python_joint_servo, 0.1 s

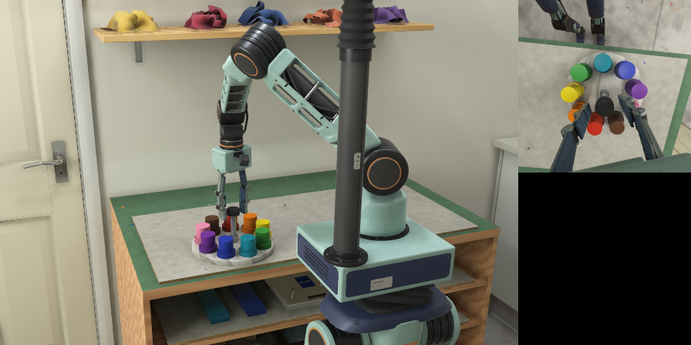R joints -70 44 -57 110 47 53 149, 439 208 987, -1 0 -100, -35 93 0, 62. Torso joints 440. Base. Camera -1021 667 1607, 89 -33 -32, -35 -94 0
arm.servo_j([-1.217, 0.770, -0.988, 1.918, 0.814, 0.927, 2.597])
arm.gripper.move(0.062)
torso.move(0.440)
base.move(0.000, 0.000, 0.000)

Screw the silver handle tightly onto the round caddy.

arm.servo_j([-1.228, 0.755, -1.004, 1.915, 0.797, 0.942, 2.608])
